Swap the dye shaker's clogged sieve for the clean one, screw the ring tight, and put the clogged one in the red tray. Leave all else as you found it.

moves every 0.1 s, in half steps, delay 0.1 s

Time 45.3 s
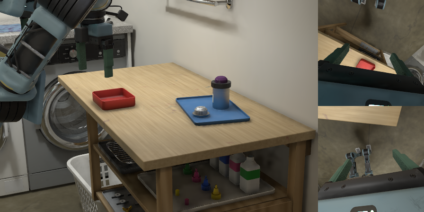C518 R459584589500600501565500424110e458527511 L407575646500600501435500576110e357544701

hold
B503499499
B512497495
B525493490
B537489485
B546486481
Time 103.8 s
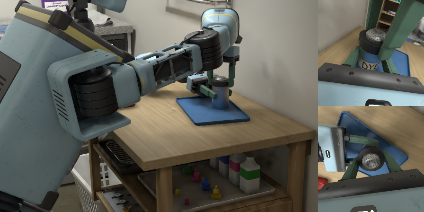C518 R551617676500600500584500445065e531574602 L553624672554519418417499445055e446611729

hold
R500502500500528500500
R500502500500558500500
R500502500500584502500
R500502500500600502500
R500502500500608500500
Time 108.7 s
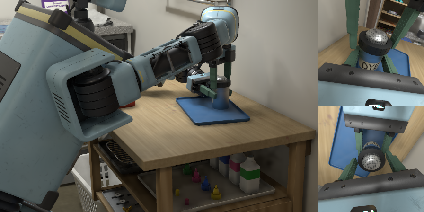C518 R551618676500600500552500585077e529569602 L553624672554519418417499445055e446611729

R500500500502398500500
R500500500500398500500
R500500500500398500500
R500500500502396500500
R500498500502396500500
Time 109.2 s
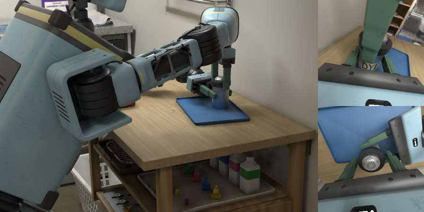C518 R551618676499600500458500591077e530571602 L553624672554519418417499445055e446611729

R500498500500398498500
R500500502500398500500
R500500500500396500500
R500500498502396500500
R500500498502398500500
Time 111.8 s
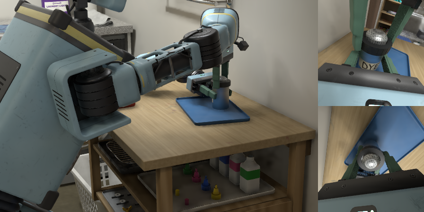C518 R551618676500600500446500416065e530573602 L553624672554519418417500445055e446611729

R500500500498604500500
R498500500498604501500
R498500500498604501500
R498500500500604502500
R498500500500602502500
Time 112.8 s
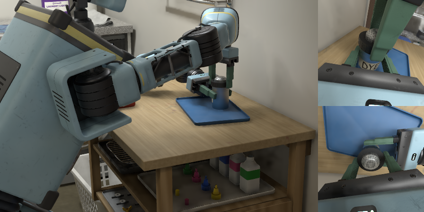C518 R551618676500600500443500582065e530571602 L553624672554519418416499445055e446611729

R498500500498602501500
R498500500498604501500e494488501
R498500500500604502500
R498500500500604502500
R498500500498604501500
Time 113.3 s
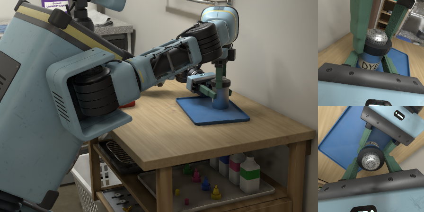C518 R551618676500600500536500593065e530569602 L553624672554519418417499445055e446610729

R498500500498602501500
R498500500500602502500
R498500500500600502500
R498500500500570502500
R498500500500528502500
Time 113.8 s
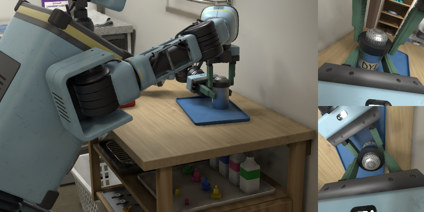C518 R551618676500600500597500523065e529568602 L553624672554519418417499445055e446610729

hold
hold
R498500500500500502512
hold
R500500500
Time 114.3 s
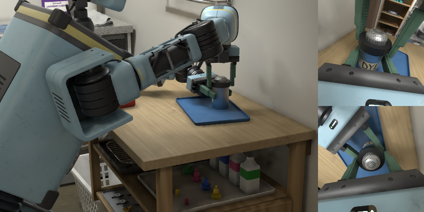C518 R551618676500600500599500511073e529567602 L553624672554519418417499445055e446610729

hold
R500500500500490500500
R500500500500466500500
R500500500500440500500
R500500500500416500500
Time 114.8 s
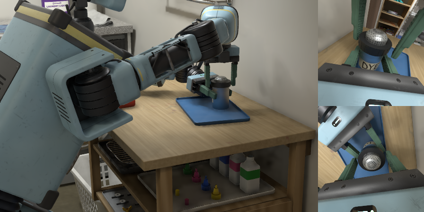C518 R551618676500600500598500522077e529568602 L553624672554519418417499445055e446610729

R500500500500402500500
R500500500502396500500
R500500500502396500500
R502500500502396500500
R500500500500396500500
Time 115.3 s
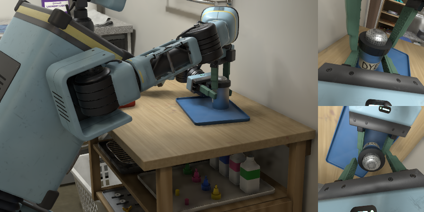C518 R551618676499600500544500590077e530569602 L553624672554519418417499445055e446610729

R500500500500398498500
R500500500502396499500
R500500500502396500500
R500500500500396500500
R500500502500396500500
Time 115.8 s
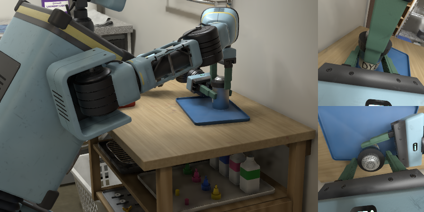C518 R551618676500600500449500586077e530571602 L553624672554519418417499445055e446610729

R500500500502398500500
R500500500502398500500
R500500500500396500500
R500500500500396500500
R500500500502396500500
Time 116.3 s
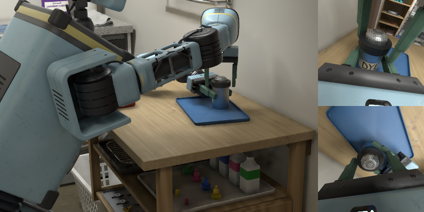C518 R551618676499600500400499506077e530572602 L553624672554519418417499445055e446610729

R500500500502396500500
R500500500500396500500
R500500500500396500500
R500500500502396500500
R500500500502398500500
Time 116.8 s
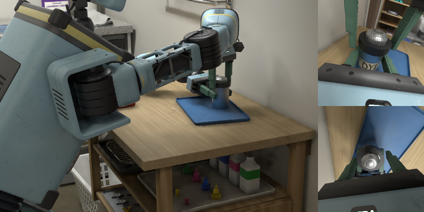C518 R551618676499600500440499420077e530573603 L553624672554519418417499445055e446610729

R500500500500414500500
R500500500500452500500
hold
hold
R500500500500500500460
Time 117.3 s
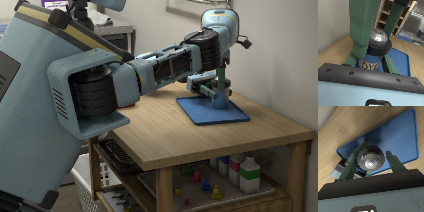C518 R551618676499600500497500400077e530574602 L553624672554519418417499445055e446610729

R500500500500500500460
R500500500500502500460
R500500500500502500490
R500500500500502500490
R500500502500520500490
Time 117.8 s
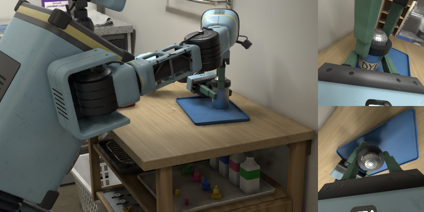C518 R551618676499600500496500400065e530574602 L553624672554519418417499445055e446610729

R500500502500548500500
R500500502500574500500
R500500502500592500500e500488500
R500500500498600500500
R500500500498604500500
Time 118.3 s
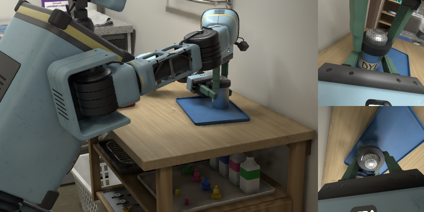C518 R551618676499600500447500415065e530573602 L553624672554519418417499445055e446611729

R500500500498604500500
R500500500498604500500
R500500500498604500500
R500500500498604501500
R500500500500604502500
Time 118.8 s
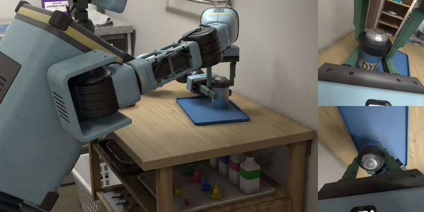C518 R551618676500600500400500497065e530572602 L553624672554519418417499445055e446611729

R500500500500604502500
R498500500500604502500
R498500500498602501500
R498500500500602502500
R498500500500604502500
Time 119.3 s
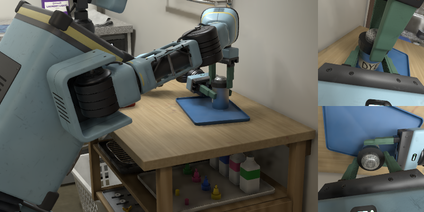C518 R551618676500600500442500581065e530571602 L553624672554519418417499445055e446611729

R499500498500604502500
R498500500500604502500
R498500500500604502500
R498500500500604502500
R498500500500604502500
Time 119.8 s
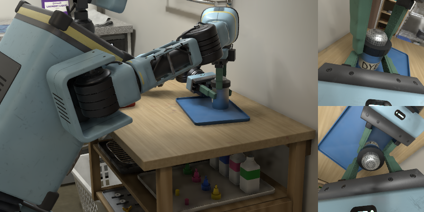C518 R551618676500600500536500593065e530570602 L553624672554519418417499445055e446611729

R498500500500604502500
R498500500500604502500
R498500500500602502500
R498500500500568502500
R498500500500526500500
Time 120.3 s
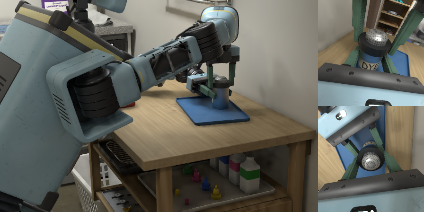C518 R551618676500600500595500531065e529569602 L553624672554519418417499445055e446611729

hold
R500500500500500502500
hold
hold
R498500500500500500512
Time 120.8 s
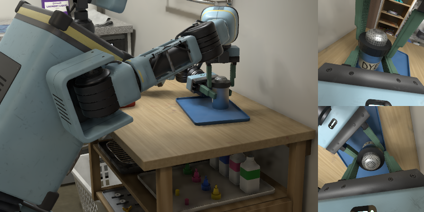C518 R551618676500600500599500511065e529568602 L553624672554519418417499445055e446611729

hold
hold
hold
R502500500500498502500
R500500500500478502500
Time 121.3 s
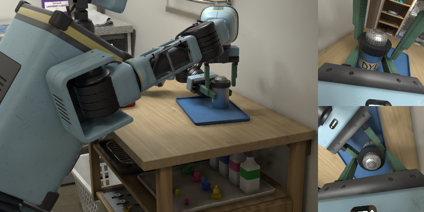C518 R551618676500600500599500511077e529568602 L553624672554519418417499445055e446611729

R500500500500452500500e499496498
R500500500502428500500
R500500500502408500500
R500502500500398500500
R500500500500396498500
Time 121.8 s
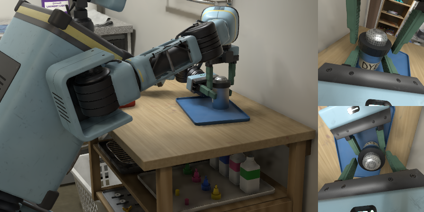C518 R551618676499600500581501559077e529569602 L553624672554519418417499445055e446611729

R500500502502396499500
R500500500502396500500
R500500500500396500500
R500500500500396500500
R500500502500396500500
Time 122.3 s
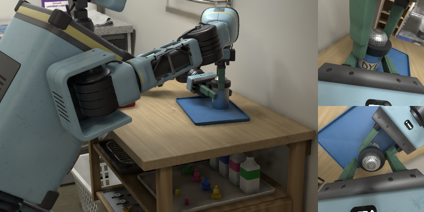C518 R551618676500600500496500600077e530570602 L553624672554519418417499445055e446611729

R500500500502396500500
R500500500502396500500
R500500500502396500500
R500500500500396500500
R500500500500396500500
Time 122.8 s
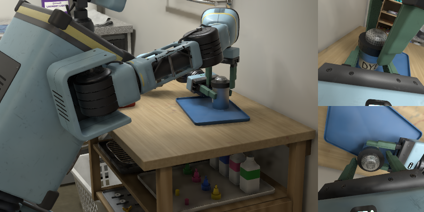C518 R551618676499600500414499551077e530572602 L553624672554519418417499445055e446611729

R500500502502396500500
R500500500502398500500
R500500500500396498500
R500500500500396498500
R500500502502396500500
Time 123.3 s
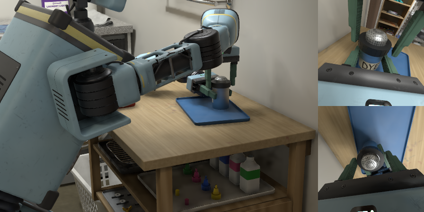C518 R551618676500600500410500457077e530573602 L553624672554519418417499445055e446611729

R502500500502396500500
R500500500500396500500
R498500500500400500500
R500500500500432500500
R502500500500474500500
